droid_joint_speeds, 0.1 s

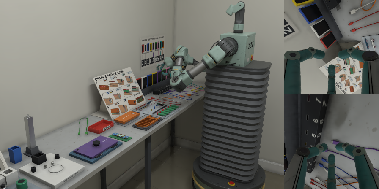R joints 39 23 -40 99 75 -122 -83, 553 -158 63, 31 5 -95, -93 24 -29, 24, tips 0 -20 147, 17 10 146, -18 10 147. L joints 43 26 -39 131 72 -142 104, 540 159 237, 73 0 -68, -68 0 -73, 36, tips 0 26 132, 23 -13 132, -23 -13 132. Torso joints 387. Base. Camera -467 1975 679, 52 -80 -29, -84 -54 0

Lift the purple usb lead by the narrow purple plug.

[0.45, -0.17, -0.16, -0.79, 0.90, -0.57, 1.12, 0.83, 0.000, 0.000, 0.000, 0.000, 0.000, 0.000, 0.000, 0.000, 0.000, 0.00, 0.00, 0.00, 0.00, 0.00, 0.00, 0.00, 0.75, 0.000, 0.000, 0.000, 0.000, 0.000, 0.000, 0.000, 0.000, 0.000, 0.000, 0.000, 0.000, 0.00]
